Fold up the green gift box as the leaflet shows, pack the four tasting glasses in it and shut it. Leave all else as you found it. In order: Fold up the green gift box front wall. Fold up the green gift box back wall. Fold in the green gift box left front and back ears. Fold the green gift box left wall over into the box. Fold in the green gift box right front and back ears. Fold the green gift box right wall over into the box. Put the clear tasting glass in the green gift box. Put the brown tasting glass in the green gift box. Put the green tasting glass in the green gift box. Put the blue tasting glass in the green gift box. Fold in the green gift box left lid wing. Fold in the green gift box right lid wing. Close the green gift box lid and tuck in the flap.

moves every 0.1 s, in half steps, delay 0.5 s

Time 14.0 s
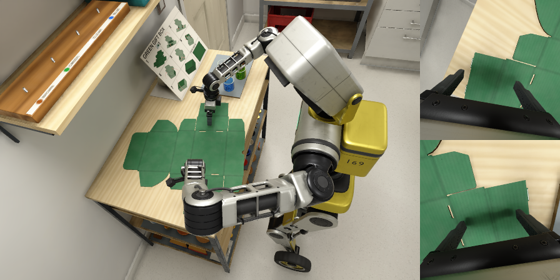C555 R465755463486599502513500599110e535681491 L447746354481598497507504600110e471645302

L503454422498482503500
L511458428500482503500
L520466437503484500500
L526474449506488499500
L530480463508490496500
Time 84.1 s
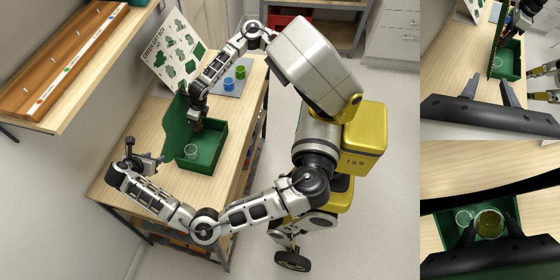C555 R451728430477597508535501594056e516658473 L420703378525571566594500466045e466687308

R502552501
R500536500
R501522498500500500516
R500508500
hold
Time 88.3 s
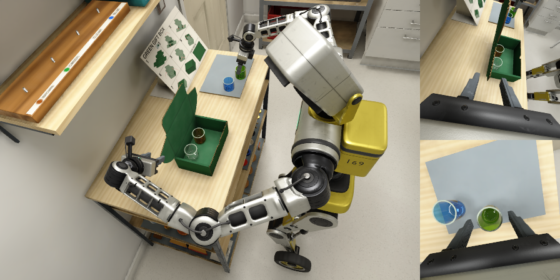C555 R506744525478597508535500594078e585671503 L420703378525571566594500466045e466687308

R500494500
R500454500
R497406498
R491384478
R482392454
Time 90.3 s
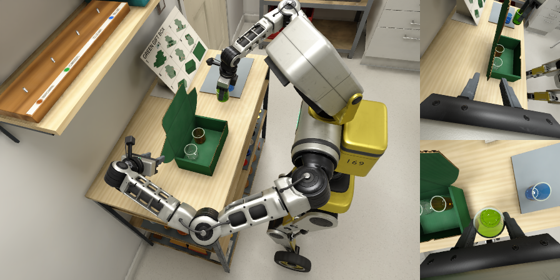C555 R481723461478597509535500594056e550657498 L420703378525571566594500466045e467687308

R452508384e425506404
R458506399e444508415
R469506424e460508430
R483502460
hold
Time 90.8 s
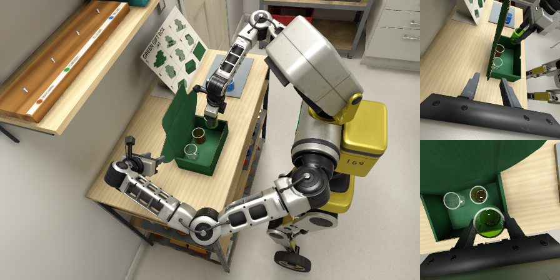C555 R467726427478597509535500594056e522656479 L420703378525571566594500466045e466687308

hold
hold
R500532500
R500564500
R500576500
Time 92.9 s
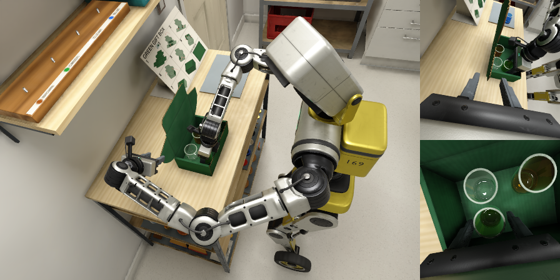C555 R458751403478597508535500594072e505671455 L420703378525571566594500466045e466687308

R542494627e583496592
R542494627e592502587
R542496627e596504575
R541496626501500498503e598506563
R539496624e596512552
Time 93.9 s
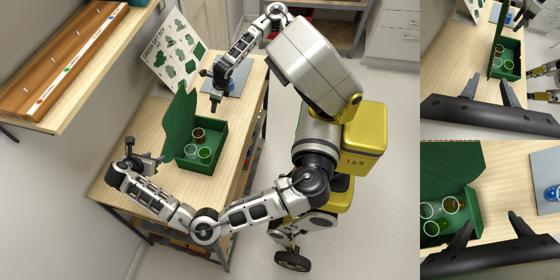C555 R475727457477597508535501594078e541657494 L420703378525571566594500466045e467687308

R530524603
R523518580
R510510543
R503504512
R500500500
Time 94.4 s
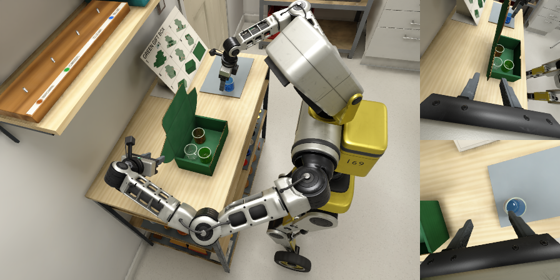C555 R485732492478597508535500594080e565663502 L420703377525571566594500466045e467687308

hold
hold
hold
R498500499
hold
R498500499
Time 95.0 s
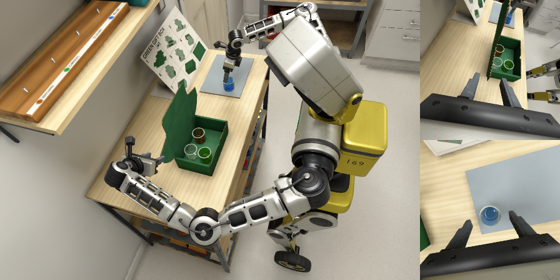C555 R489735506477597508535501594081e572667503 L420703377525571566594500466045e467687308

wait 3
R498526499
R498554496
R500560497e483510500
R500550500e486506499
R500536500e486506499
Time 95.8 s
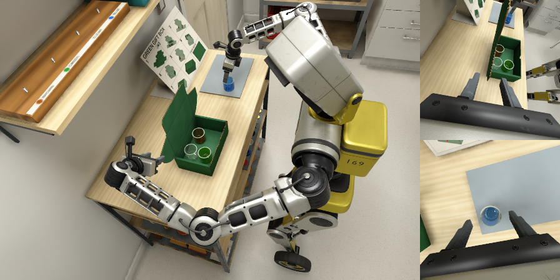C555 R489735506477597508535500594081e572666503 L420703378525571566594500466045e466687308

R500524500500500500468
R500512500
hold
hold
R500492500
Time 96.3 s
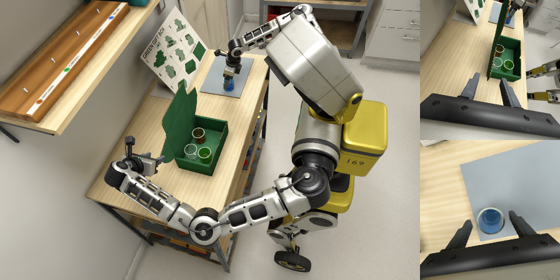C555 R489747505478597508535500594081e569668503 L420703378525571566594500466045e467687308

R500452500
R497408498
R493388480
R487392458
R478428423e478472496
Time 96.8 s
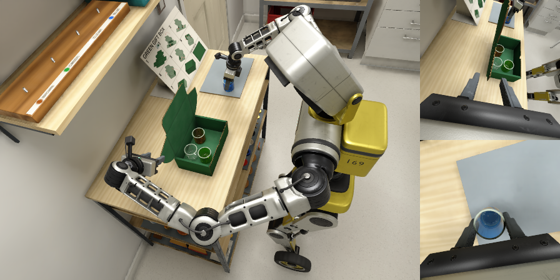C555 R489750505478597508535500594056e568669503 L420703377525571566594500466045e467687308

R468466393e449470492
R463486380e432470487
R462494377
R464498378
R464502378
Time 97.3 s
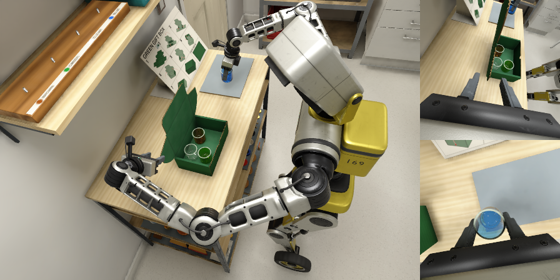C555 R487728501477597508535500594056e571665503 L420703378525571566594500466045e467687308

R465506376e407484458
R465510376e404482445
R464514378
R466514382
R473510400
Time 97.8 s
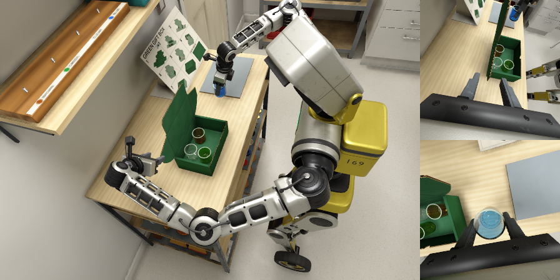C555 R479723472478597508535500594056e552658499 L420703378525571566594499466045e466687308

R480508423
R488504459
hold
R499498502
hold
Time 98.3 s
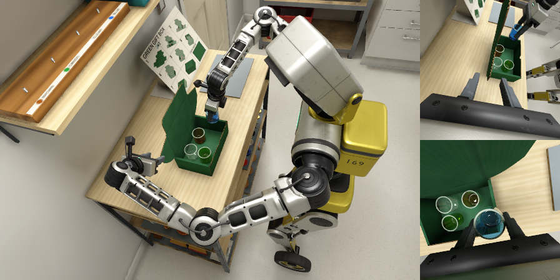C555 R469726438478597508535500594056e526655483 L420703378525571566594500466045e467687308

hold
R500500500
hold
R502500501
hold
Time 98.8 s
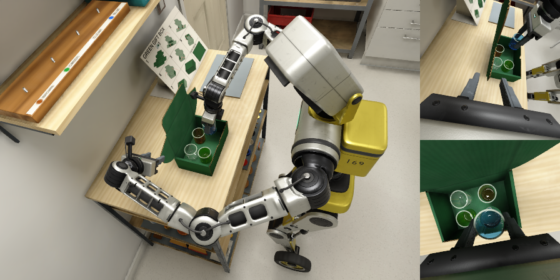C555 R466727424478597508535500594056e519656476 L420703378525571566594500466045e467687308

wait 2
R500532500e495506496
R502564501
R502576501
R500574500
R500564500
R501552498
R501536498
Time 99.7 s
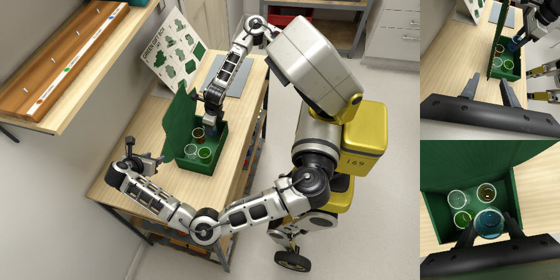C555 R466730424478597508535500594056e519657476 L420703378525571566594500466045e467687308

R500520500500500500516
R500508500
hold
hold
R502500501
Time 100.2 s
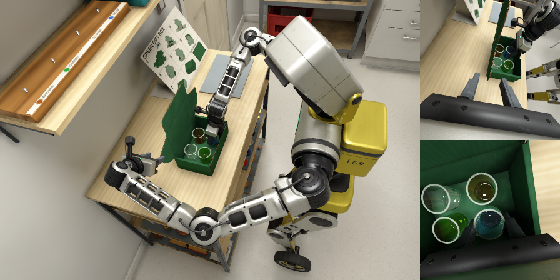C555 R466750424478597508535500594056e516667474 L420703378525571566594500466045e467687308

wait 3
R500444500e508460506 L512524521500500503500
R498388499500496503495 L524546541500502503495
R492370494501480508500 L524546541
R486378489502464511493 L514534531502500501486
R482394484501448516500e530452517 L505518516
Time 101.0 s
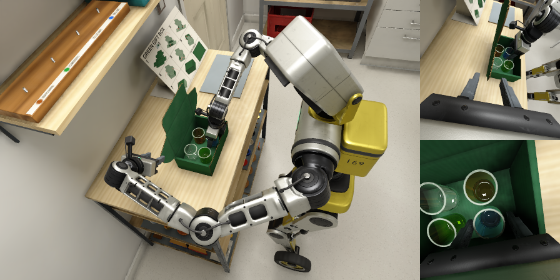C555 R466752425478597508535500594072e516669474 L420703378525571566594500466045e467687308

R481410478500438520494 L501504506500500500487
R480416477500434523500
R480418477500434523493 L500502500500500500487
R480418477502434524500
R479420474502434524493
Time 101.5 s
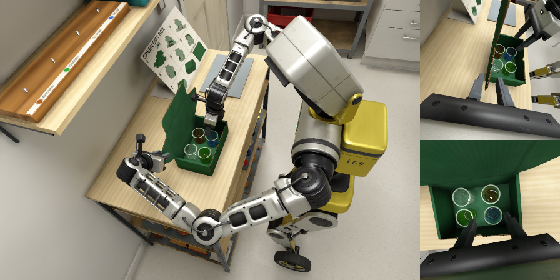C555 R464726423471596505521501598060e521655477 L424713386524571566594501465026e468693309

R473420472503434522500e508494503
R463420472505434524495
R436424469508440526500
R409430464512444527495
R396434462514448528500 L498500499
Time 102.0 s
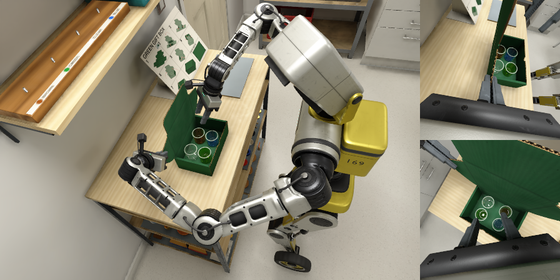C555 R460704418457589485465499594047e528650483 L425713386524571567594501465002e468693309

R392444467512456527500
R396478495510474517500e446506425
R408516519
R448554519500500503500
R494576505499500502514
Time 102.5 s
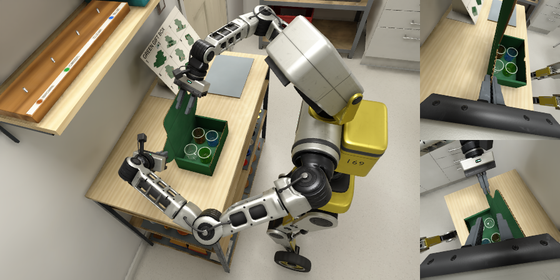C555 R444680409454579460418479553030e523650478 L425713386524571567594501465002e468693309

R532558491498502496500
R556530479496502489515e518502533
R549528482494500478500e508502513
R532542487490500467500e492516491
R526558489492500461500e484520478
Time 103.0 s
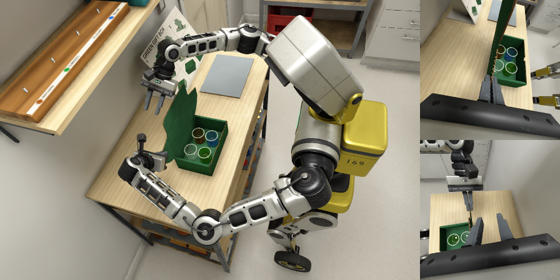C555 R420678407454576454412466532030e510654461 L424713386524571567594501465002e468693309

R523570490499500462485e479524472 Le498492496
R520570493506500472500 L497500500
R514562495510500487483
R506558499513500492500
R495554504514500495488
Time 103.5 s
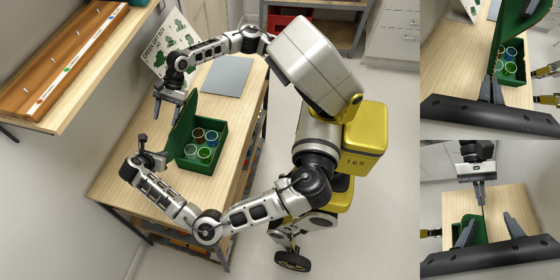C555 R430689404465579450408481535059e512659466 L425713386524571567593502464003e468693309

R489546504
R492540504504500495525
R502510501500500497500
R510476497496500502528
R507452508492500504500e514476521
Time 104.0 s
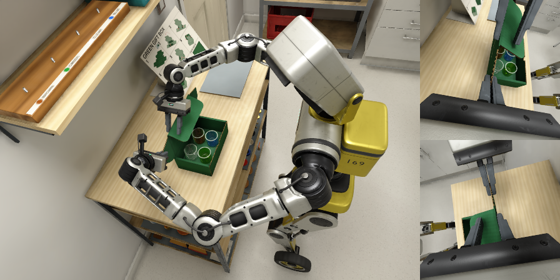C555 R435704402482586453406499535032e508664461 L425713386524571567594502465002e468692308

R500444523491500506500e515478524
R504440558493500512500e528486549
R516444589497500518496e548486573
R530464607498500513500e560494580
R539486612499498504497e562504571
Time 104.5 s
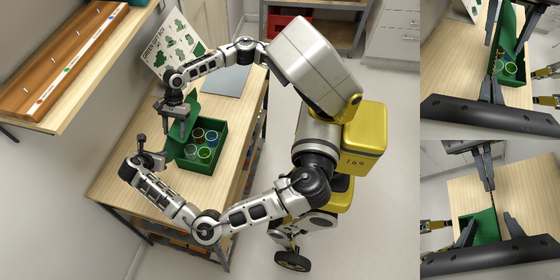C555 R435707402483587454406500535060e508665461 L424713386524571567594501465002e468692309

R542496614e559508562
R543498612e559508554
R545502614498500499497
R540510610497500498493
R528544586487500498500
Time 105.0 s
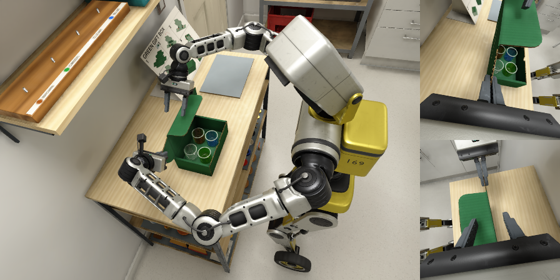C555 R437693417474582450407492535056e518661476 L424713386524571567594501465002e468692308

R517580558476498499500
R508586539476498499500e517554510
R503568522480500500500e505538504
R502538511
R500514503497500500497
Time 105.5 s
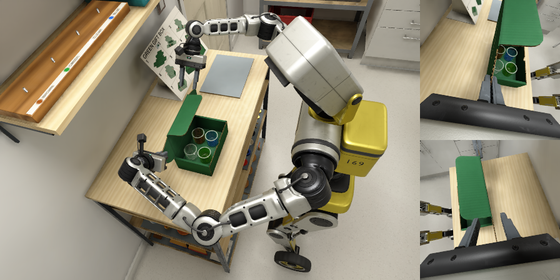C555 R450693452474581448407492535046e534664491 L425713386524571567594501465002e468692308

R498500499500500500497
hold
hold
hold
R499508492500500503481 L503500500500500503500
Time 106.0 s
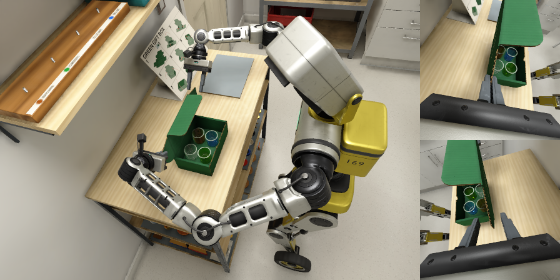C555 R452711462475571434406499534046e538676494 L424713386524571567594501465002e468692309

R498514486501498506469 L503500500501500506500
R498510489 L503500500
R498502496502500501488
hold
R503502500500506500500 L503500500500494500500
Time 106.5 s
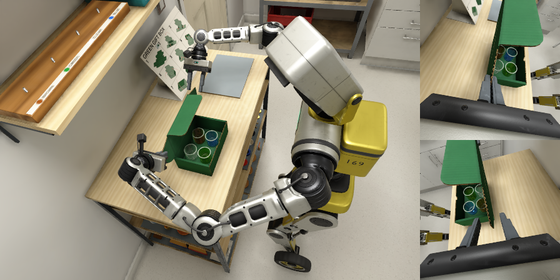C555 R452711462475571434406499535043e538676494 L424713386524571567594501465002e468692309

R511502496500530500500 L511502498502470501500
R520504490500556500500 L522502494502446501500
R525504484499566502500 L530504497503434500500
R523504482497566500500e570478523 L530504500503434500500
R519504482497560500500e548474513 L528502503501442498500
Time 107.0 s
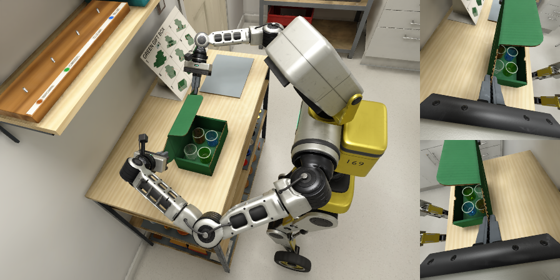C555 R452713460473571434406496534002e539677494 L425713386522571567594504465002e468693307

R514504481498554499500e525478506 L525502506501448498500
R513504480498550499500e509496502 L524504508501450498500e505502494
R510506477497550500500e494518498 L522504511503450500500e500514510
R508506476497552500500e479532494 L522504514503450500500
R506506475498556503500e457530488 L522506517503446500500
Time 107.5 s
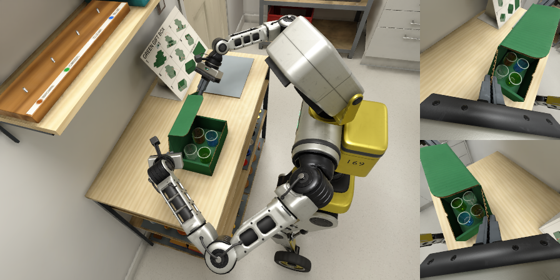C555 R457713457445569453432495574002e557675501 L431713385487569571599505513002e477697290

R504508471496562505500 L524506521506440502500
R501508468497568508500 L523508522508434503500
R498508469496568509500 L521508526509434504500
R505516474499552522500 L525516516515450516500
R520528480508528539500 L533528502519474534500
